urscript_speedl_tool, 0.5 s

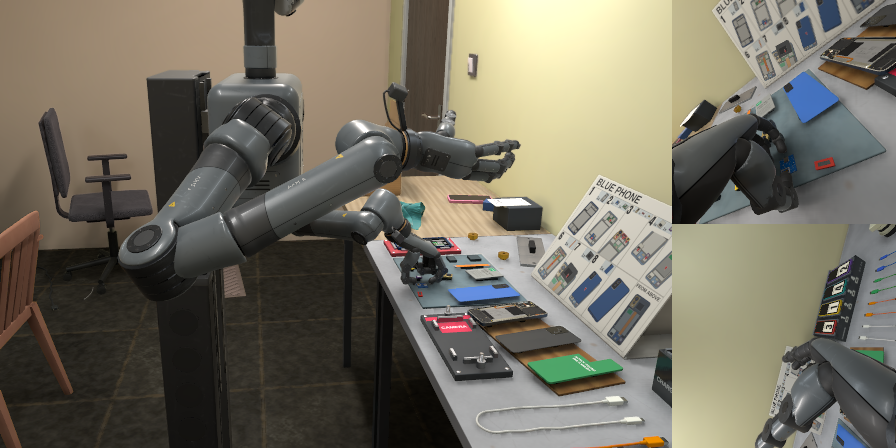R 241 178 1035, 59 -17 79, 77 42 -48, 96, tips 17 -13 122, 29 106 123, 6 107 125, -18 107 121. L 211 600 1381, 0 100 0, -95 0 -32, 15, tips 17 -24 107, 26 -68 109, 6 -44 75, -13 -40 67. Base. Camera 610, 0 31 95, 100 -1 0

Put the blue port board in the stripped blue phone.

speedl(in_tool([0.000, 0.000, 0.000, 0.00, 0.00, 0.00]), a=5) # right
rq_move(0) # right
set_thumb([0.000, 0.000, 0.000]) # right
set_index([0.000, 0.000, 0.000]) # right
set_middle([0.000, 0.000, 0.000]) # right
set_ring([0.000, 0.000, 0.000]) # right
speedl(in_tool([-0.001, 0.000, 0.009, 0.00, 0.00, 0.00]), a=5) # left
rq_move(224) # left
set_thumb([0.000, -0.006, 0.000]) # left
set_index([0.000, 0.008, 0.000]) # left
set_middle([0.000, 0.000, 0.000]) # left
set_ring([0.000, 0.000, 0.000]) # left
set_base([0.000, 0.000, 0.000])
